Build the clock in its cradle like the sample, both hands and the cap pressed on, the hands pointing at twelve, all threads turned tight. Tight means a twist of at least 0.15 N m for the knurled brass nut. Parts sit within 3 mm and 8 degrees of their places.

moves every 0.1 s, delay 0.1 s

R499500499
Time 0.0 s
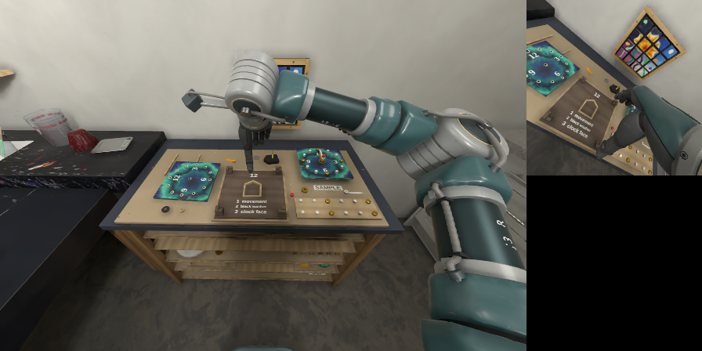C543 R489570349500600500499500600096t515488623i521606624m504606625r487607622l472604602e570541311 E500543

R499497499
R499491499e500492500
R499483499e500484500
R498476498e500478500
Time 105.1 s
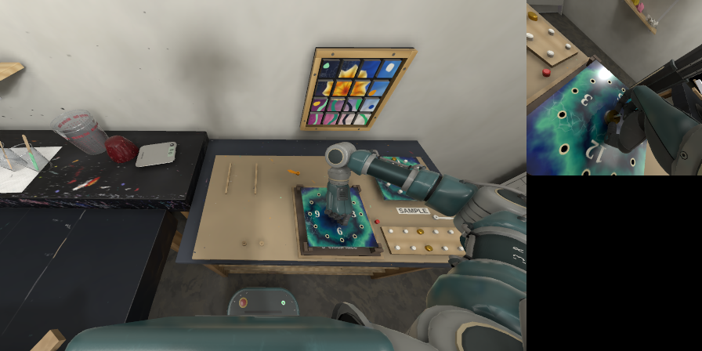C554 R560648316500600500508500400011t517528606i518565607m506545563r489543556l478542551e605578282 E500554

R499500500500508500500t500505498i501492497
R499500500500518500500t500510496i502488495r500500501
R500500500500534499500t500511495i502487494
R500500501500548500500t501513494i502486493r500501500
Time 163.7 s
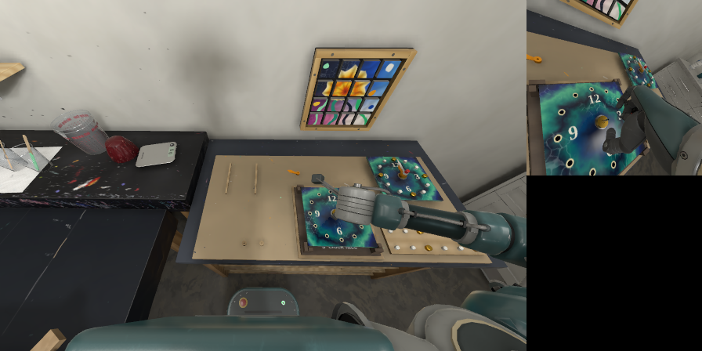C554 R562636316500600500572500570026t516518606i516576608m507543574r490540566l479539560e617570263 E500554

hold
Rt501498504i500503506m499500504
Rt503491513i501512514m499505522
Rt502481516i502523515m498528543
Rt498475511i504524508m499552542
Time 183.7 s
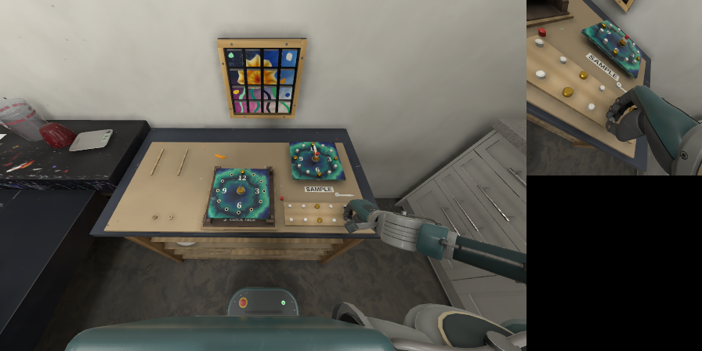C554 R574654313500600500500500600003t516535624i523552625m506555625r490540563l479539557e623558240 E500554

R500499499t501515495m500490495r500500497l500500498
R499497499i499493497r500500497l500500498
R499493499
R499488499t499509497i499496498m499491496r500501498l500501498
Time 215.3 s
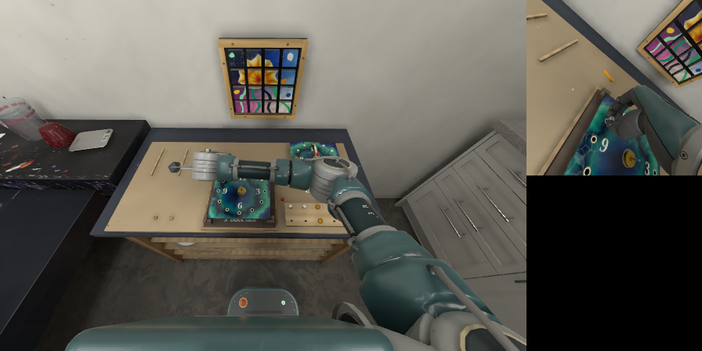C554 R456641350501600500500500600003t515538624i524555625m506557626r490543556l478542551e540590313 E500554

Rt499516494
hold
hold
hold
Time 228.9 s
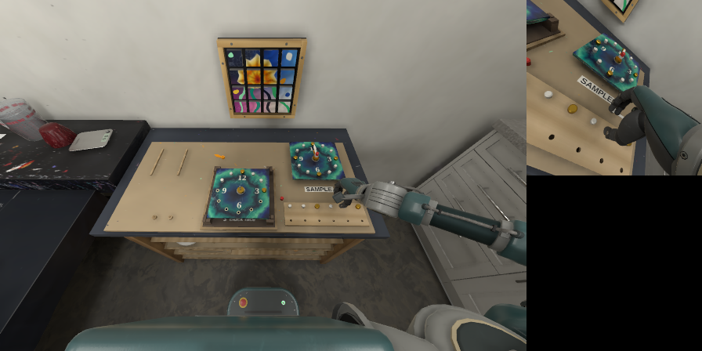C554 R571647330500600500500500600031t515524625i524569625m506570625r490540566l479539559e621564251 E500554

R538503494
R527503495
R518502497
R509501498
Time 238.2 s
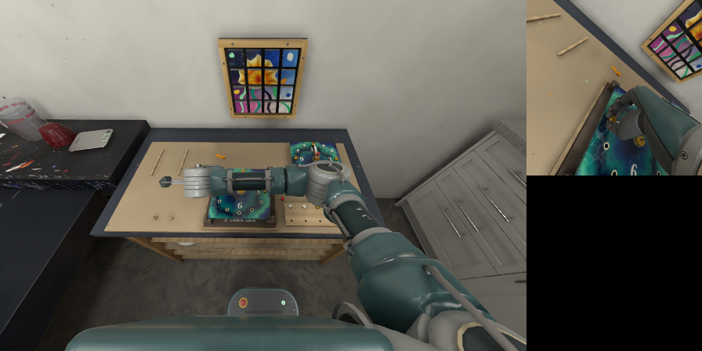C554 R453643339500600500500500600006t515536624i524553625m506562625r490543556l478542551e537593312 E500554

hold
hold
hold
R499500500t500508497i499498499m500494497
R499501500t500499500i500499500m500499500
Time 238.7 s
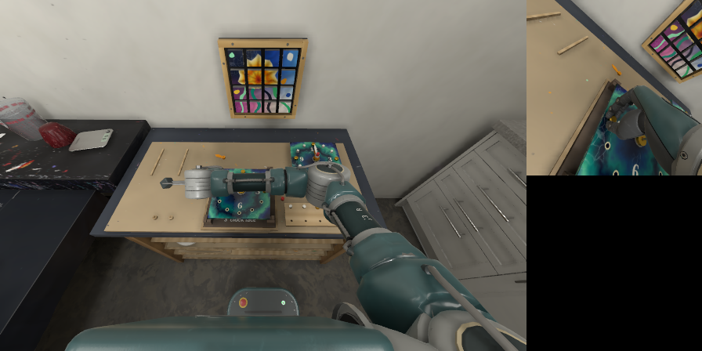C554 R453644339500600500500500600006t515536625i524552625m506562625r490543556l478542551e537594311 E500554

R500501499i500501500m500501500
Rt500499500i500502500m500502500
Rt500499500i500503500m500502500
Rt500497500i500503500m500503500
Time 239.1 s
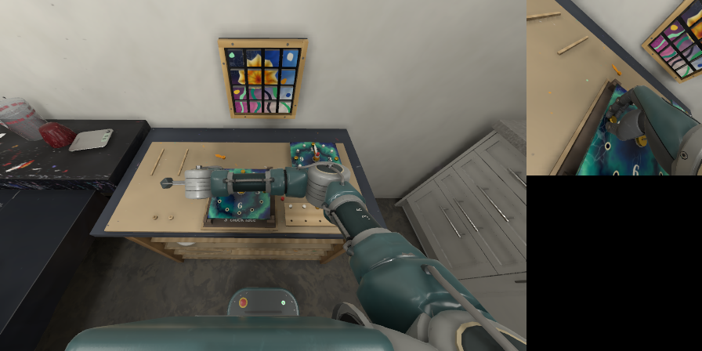C554 R453645339500600500500500600010t515534625i524554625m506564625r490543556l478542551e537594311 E500554

Rt500491500i500513500m500508500r500498503l500499501
Rt500489499i500513500m500508500r500497504l501498505
R499497499t500489499m500504500r500498506l500499504
R499493499m501499500
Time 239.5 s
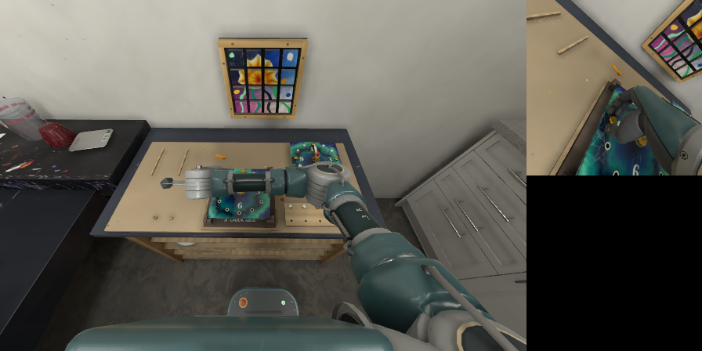C554 R453645339500600500500500600026t515527624i524565625m506571625r490541559l478540553e537594311 E500554

R499488499t500501500l500500502
R501487499m500497500r500500502
R509488498t500504501r500500502l501500502e509492504
R520490497r500500502
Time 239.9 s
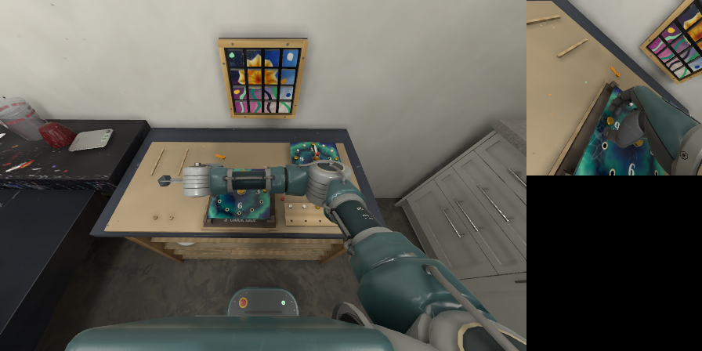C554 R453640339500600500500500600030t515524624i524568625m506569625r490540563l478540557e538592312 E500554

R532489496t500501500r500500502l500500502
R542488495
R553488493e552493495
R561492492l501499501e560491490
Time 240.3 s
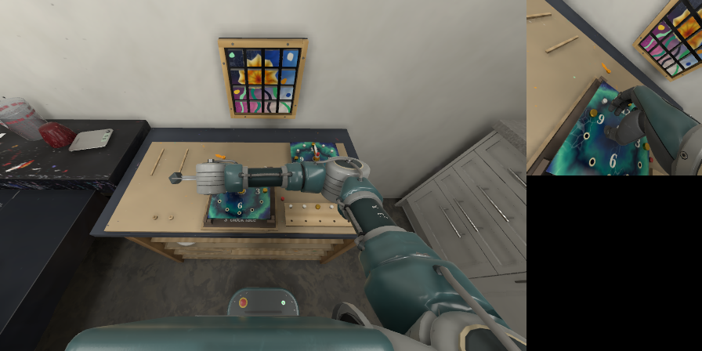C554 R465636338500600500500500600028t515525624i524568625m506568625r490540566l478540559e549590312 E500554

R566499491e565492482
R567506491e567494474
R567510491e566492467
R567511491e564489461
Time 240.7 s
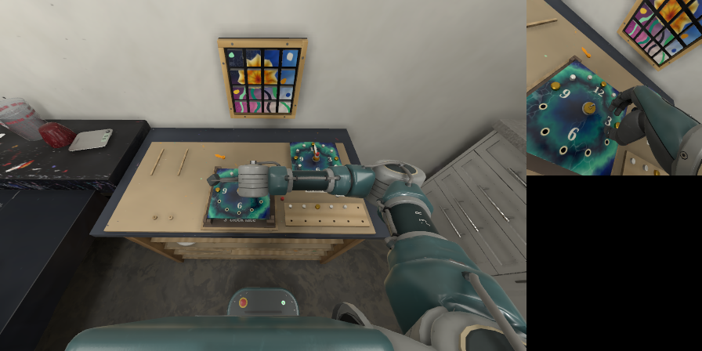C554 R491635335500600500500500600028t515525624i524568625m506568625r490540566l479539560e575587305 E500554

R567511491e561485455
R567510491e558482450
R568510491e551479446
R568510492e546476443
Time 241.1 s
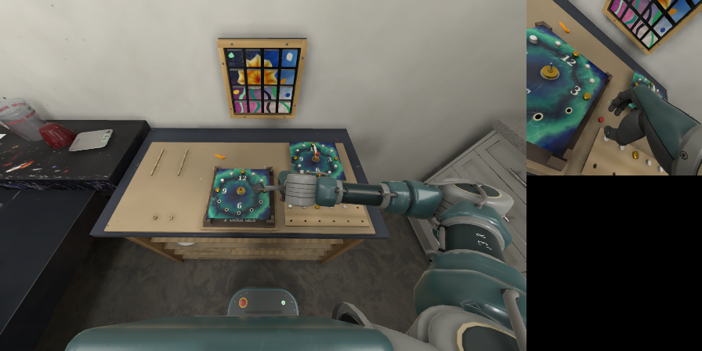C554 R519640332500600500500500600028t515525624i524568625m506568625r490540566l479539560e600582288 E500554

R567510492e539473442
R567510492
R564509492
R560508492
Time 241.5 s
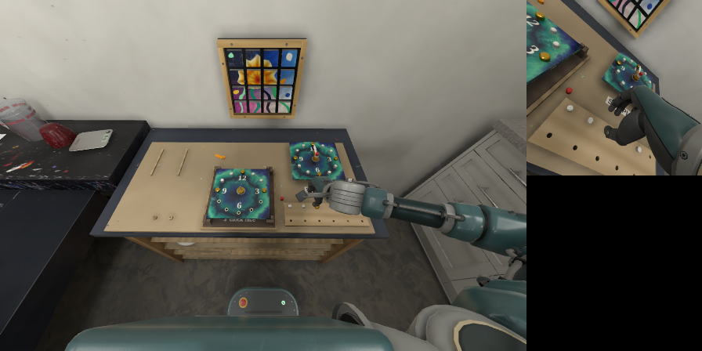C554 R550645329500600500500500600028t515525624i524568625m506568625r490540566l479539560e619569259 E500554

R551507494
R541506495
R529504496
R520503497
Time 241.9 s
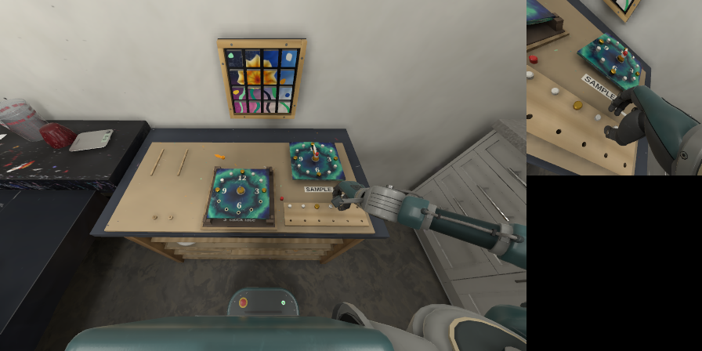C554 R570648327500600499500501600028t515525624i524568625m506568625r490540566l479539560e622562247 E500554

R509501499
R502500499
R499499499
hold
hold
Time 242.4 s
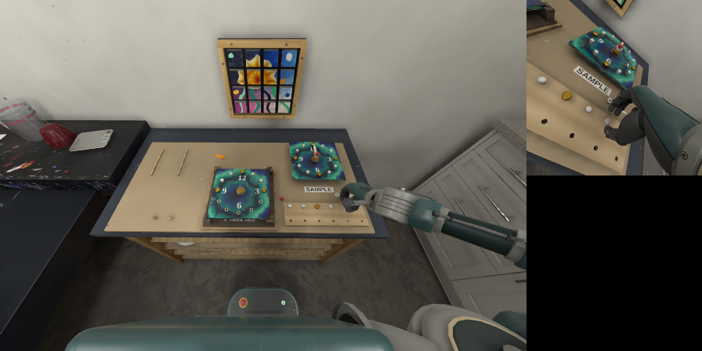C554 R574649327500600499500501600028t515525624i524568625m506568625r490540566l479539560e622561246 E500554

R500505499t500504500i500496500m500496500
R500511500t500504499i499499500m500498499l500500499
R500513500t500501500m500498500l500501500
R499510499t500501500i499500500m500499500l501500500
R499505499t500507498i500496499m500496499r500500498l500500499
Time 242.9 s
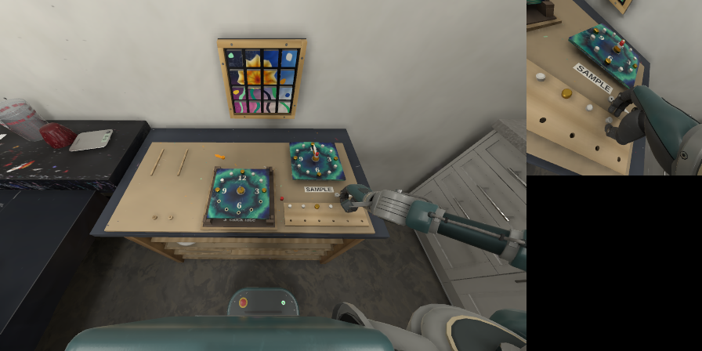C554 R575653327500600499500501600023t515528624i523567625m506566625r490540566l479539559e622563247 E500554

Rt500499500i501500500m501500500r500500501l500499500
Rt500504499i500499500m500498499r500500499l500500499
Rt500498502i500501501m500501501r500500501l500500501
Rt500501500m500499500
Rt501507498i500496499m500496499r500501498l500500499
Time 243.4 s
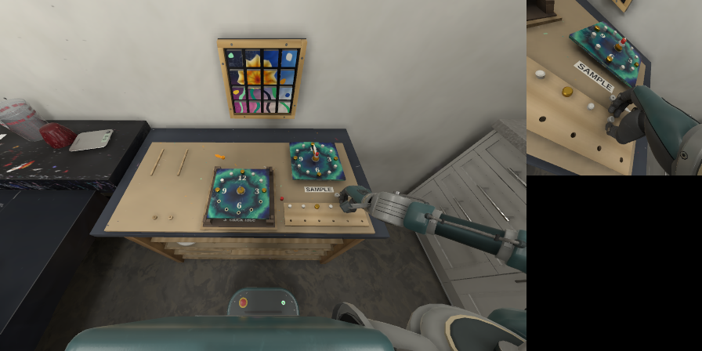C554 R574654327500600499500501600018t515531624i523565625m506564625r490540566l478539560e622563247 E500554

Rt500498500i500499500m500501500r500501500l501500500
Rm500502501r500500501
Rl500500501
R499500499
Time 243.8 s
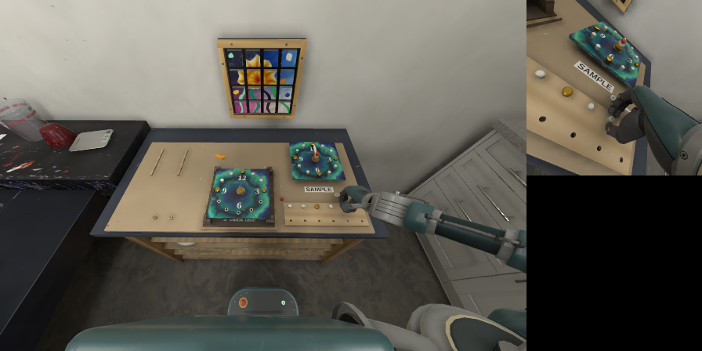C554 R574654327500600500500500600020t515529624i523564625m506564625r490540566l478539560e622563248 E500554

R499501499
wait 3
Rt500504500i500496500m500495500
R499500499
Rt500504500i500495500m500495500
Rt500504500i500495500m500495500
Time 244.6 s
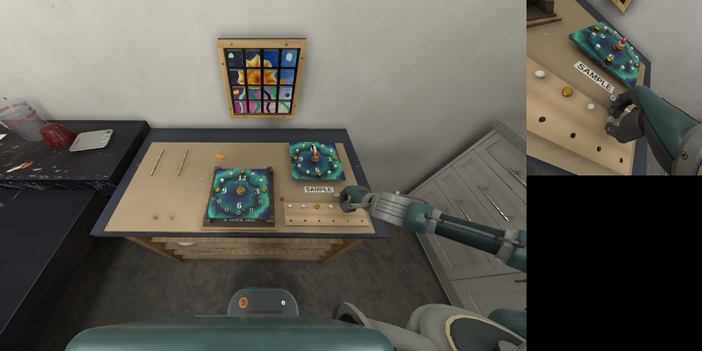C554 R574654327500600500500500600013t515532624i524562626m506560625r490540566l478539560e622563248 E500554

Ri500494500m500495500
Rt500504500i500493499m500495499
Rt500499500i500493499m500500499
Rt500501500m500498500
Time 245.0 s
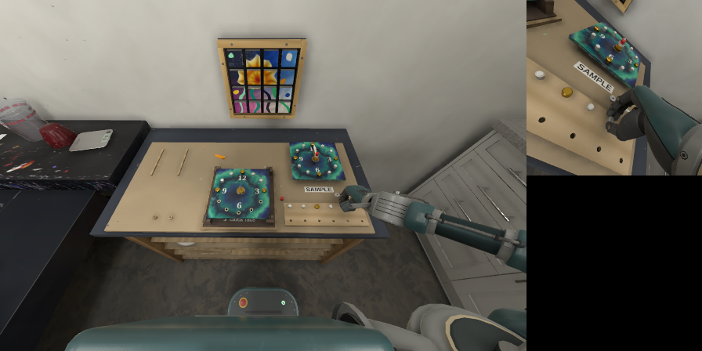C554 R574654327500600500500500600007t515534625i524556626m506556626r490540566l478539560e622563247 E500554

Rt500507498i499498499m500495498r500500499l501500499
Rt501514496i498496498m499492497r500500497l501500497
Rt502519493i498494497m499491495
Ri498493497r500500497l501500497
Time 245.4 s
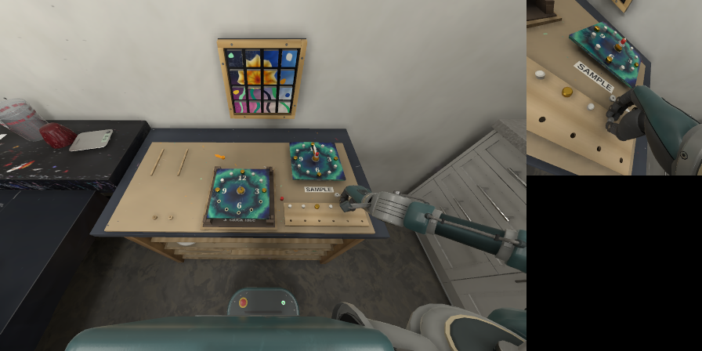C554 R574654327500600500500500600004t515535624i523554625m506556625r490540564l479539558e622563248 E500554

Rt502517494m500491496r500500497
Ri498492497r500500497l501501498
Rr500500497l500500498
hold
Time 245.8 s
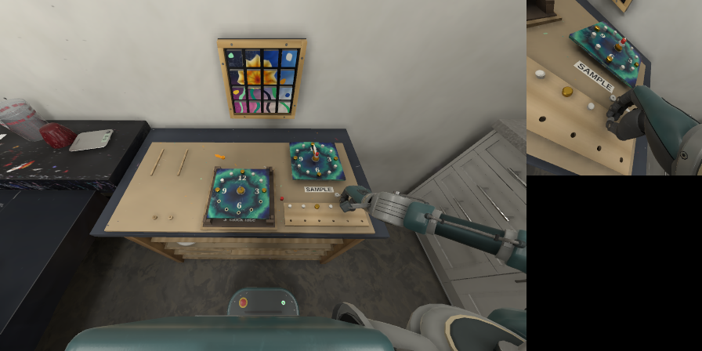C554 R575654327500600500500501600004t516536624i523554625m507556625r490540561l479539555e622563248 E500554

Rt501516494r500501497l500500498
hold
hold
Rt500516494i499492497r500501498l500501499
R498499499
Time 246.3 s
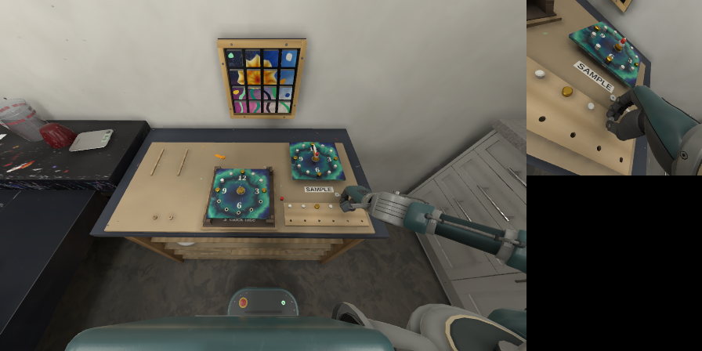C554 R575654327500600500500500600004t516536624i523554625m507556625r490541558l479539553e622563248 E500554

R498497499
R499493499501500500500m499490495r499501499l500501499
R499488499
R494486499
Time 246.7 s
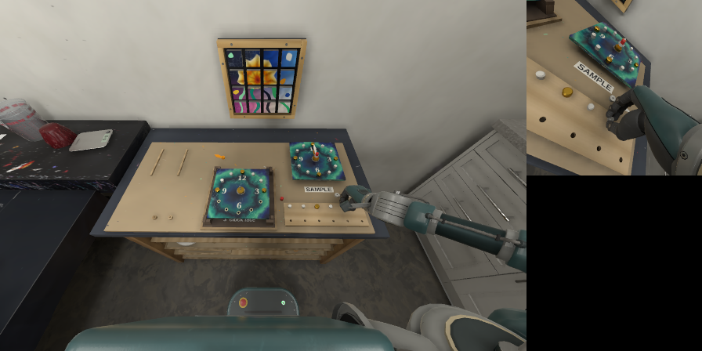C554 R574653327500600500500500600003t515536624i524554625m507556626r490542556l478541552e622563247 E500554

R486487500
R474487500
R463486500
R451487500
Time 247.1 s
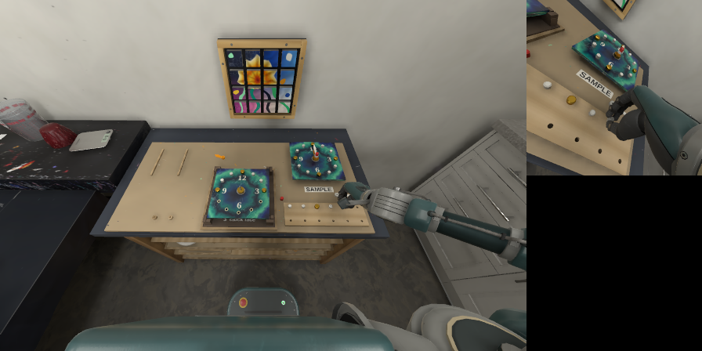C554 R567647327500600500500500600003t515536624i524554625m507556626r490542556l478541551e621564250 E500554

R441490501e488520540
R434492501e482522551
R431493501e474526556
R430493501499500500500
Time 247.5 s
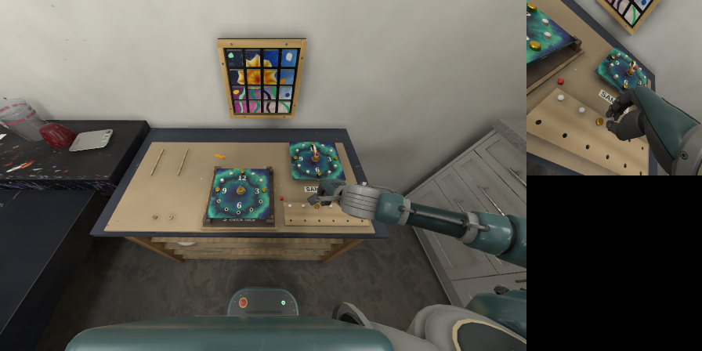C554 R543642327500600501500499600003t515536624i524554625m507556626r490542556l478541551e614573269 E500554

R430494500
R432494500
R435494500e449522549
R443496501
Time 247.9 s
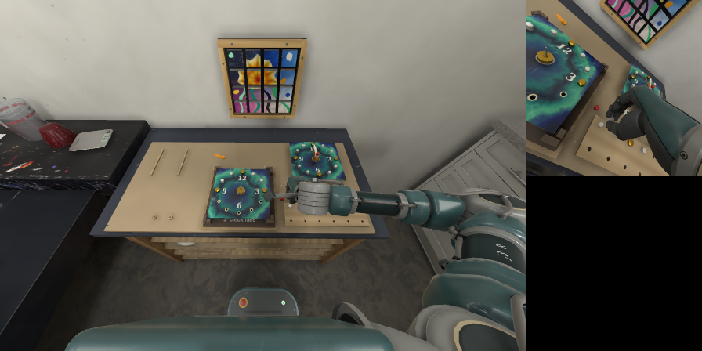C554 R519640328500600500500500600003t515536624i524554625m507556626r490542556l478541551e601583286 E500554

R452500501
R463503500
R474504499
R485503499
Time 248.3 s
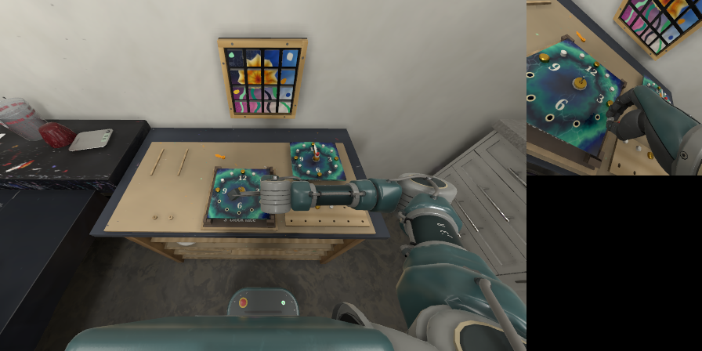C554 R498640328500600500500500600003t515536624i524554625m507556626r490542556l478541551e581591300 E500554

hold
R498500499
hold
hold
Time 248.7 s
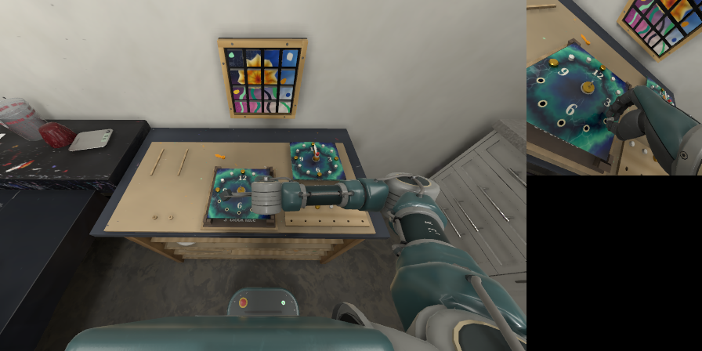C554 R495641328500600500500500600003t515536624i524554625m507556626r490542556l478541551e579591301 E500554

hold
R499502500
R499504500
R499505500
R498504499e499499501
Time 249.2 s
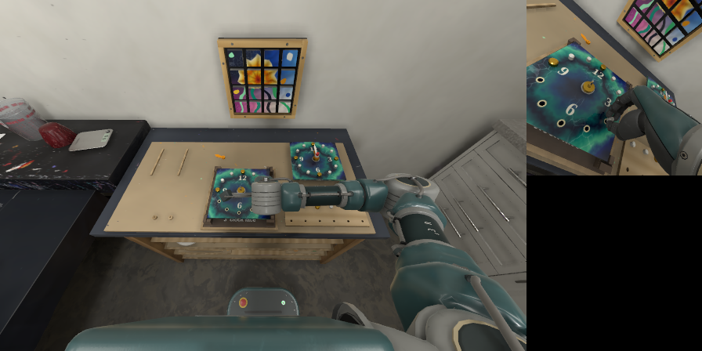C554 R495642328500600500500500600003t515536624i524554625m507556626r490542556l478541551e579592301 E500554

R498504499t502516495i498494498m499489495r500501500
R499504499
R500504499
R499503499
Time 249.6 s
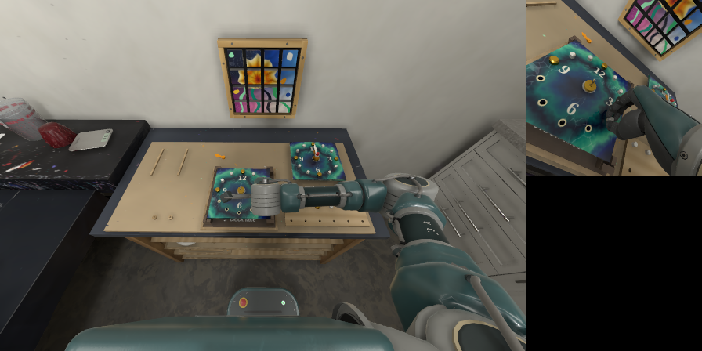C554 R495644328500600500500500600003t516536624i524554625m507556626r490543556l478541551e579592301 E500554

R499502499
Rt501514495i498494498m499490495
hold
hold
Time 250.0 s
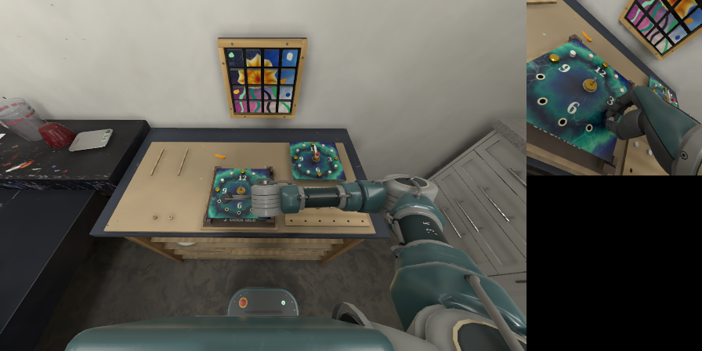C554 R495644328500600500500500600003t516536624i524554626m507556626r490543556l478541551e579592301 E500554

Rt500507498i499497499m499495498
R499500499t500501500i501500500m501500500
Rt500499500i500501500m500501500
R499501499t500499500i500502500m500502500
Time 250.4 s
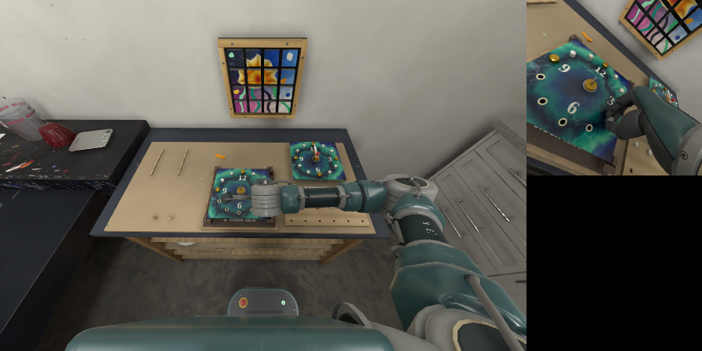C554 R495644328500600500500500600006t516534625i524555626m507557626r490543556l478541551e579592301 E500554

Rt500498500i500502500m500502500
Rt500498500i500503500m500503500
Rt500491500i501511500m500510500r500499504l500500502
R499500500t500488499i501515499m500514499l500499503
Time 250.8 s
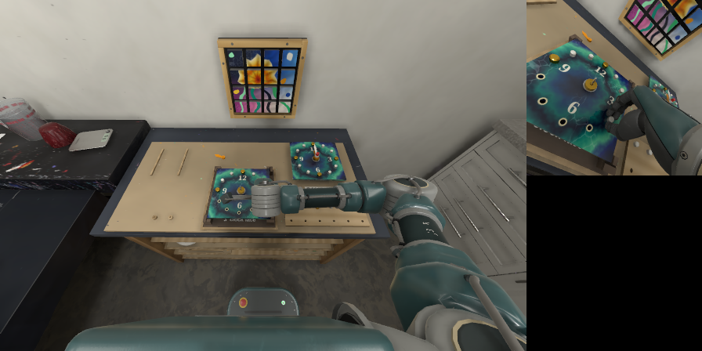C554 R495645328500600500500500600010t516533625i524558626m507559626r490543556l478541551e579592301 E500554

R499496499t499488499i500514499m500513499r500497504l501498506
R499492499t499492499i498508499m500505500r500499505
R499489499t500501500i499499500m500499500r500499505l500500503
R501488499t500504501i500496501m500496501r500500504l500500502
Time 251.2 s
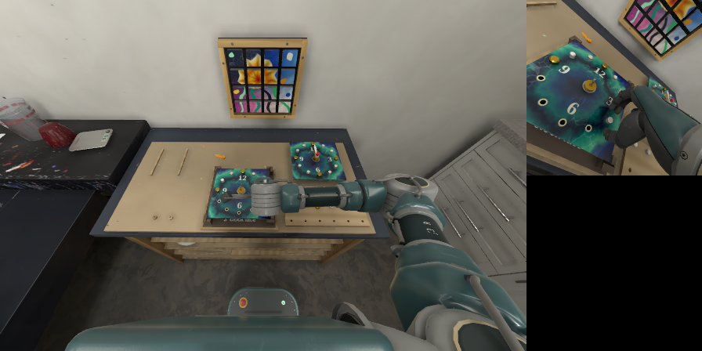C554 R495642328500600500500500600036t515521624i524572625m507571625r490540564l478539557e579592301 E500554

R509492499t500505501i500496501m500497500l500500502
R520498499
R533503498l501500501e532489482
R543504497e541485474
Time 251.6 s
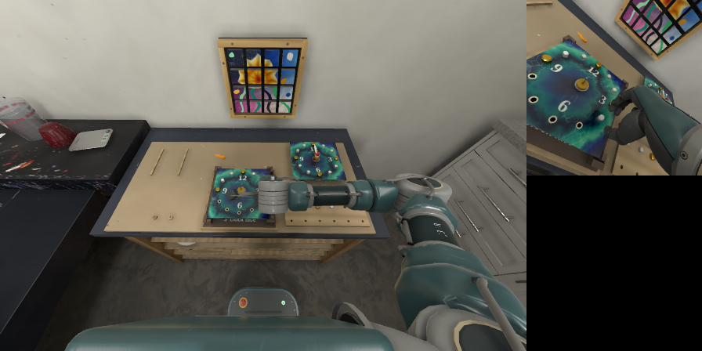C554 R501640328500600500500500600028t515525625i524569625m507568625r490540566l478539559e583590299 E500554

R553506497e548481464
R561508497e551478454
R566509497e550474447
R567508497e545472444
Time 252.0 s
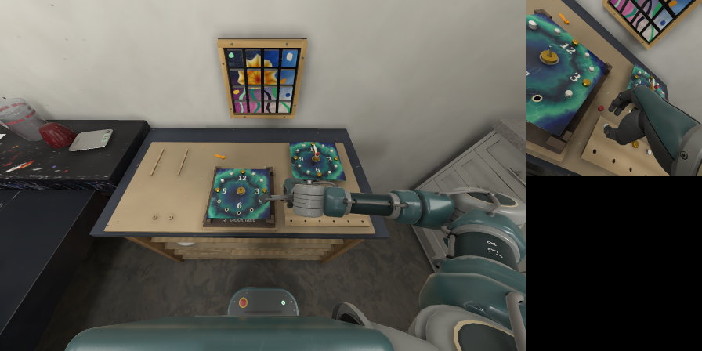C554 R527644328500600500500500600028t515525625i524568625m507568625r490540566l479539559e606580280 E500554

R565508497e536471446
R560507497
R551506498
R541505498
